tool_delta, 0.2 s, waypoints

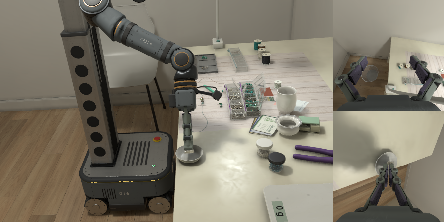R 7 583 836, -3 84 -55, -8 -55 -83, 2. L 279 272 1747, 83 56 -5, 4 -15 -99, 106. Camera 624, -5 49 87, 100 9 0

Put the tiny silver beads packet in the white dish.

R500495508506499500515 L500500500
